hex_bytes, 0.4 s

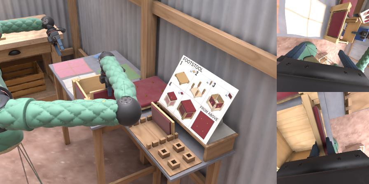R -163 935 1484, 0 100 0, 45 0 -89, 21. L -503 852 1862, 43 76 -49, 37 -64 -67, 110. Base. Camera 1103, 0 53 85, 100 -1 0

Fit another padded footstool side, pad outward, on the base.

80080887F800800800FFF800800800800800800000800800800
